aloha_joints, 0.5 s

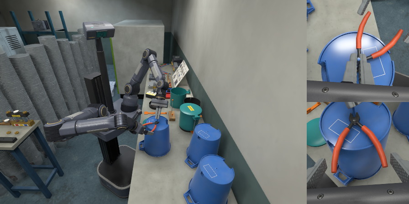R joints 68 52 92 112 141 -54 -43, 432 -140 255, 17 71 -69, 97 -24 0, 110. L joints -10 24 16 103 10 37 121, 458 -31 285, 18 -61 -77, -96 -28 0, 3. Torso joints 589. Base. Camera 843 -719 908, -44 72 -54, 85 52 0
[-0.166, 0.421, 0.284, 1.799, 0.175, 0.646, 2.104, 0.03, 1.191, 0.908, 1.609, 1.954, 2.467, -0.950, -0.758, 1.00, 0.589, 0.000, 0.000, 0.000]

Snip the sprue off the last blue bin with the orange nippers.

[-0.166, 0.420, 0.284, 1.800, 0.175, 0.645, 2.104, 0.00, 1.193, 0.917, 1.599, 1.960, 2.458, -0.942, -0.763, 0.64, 0.589, 0.000, 0.000, 0.000]
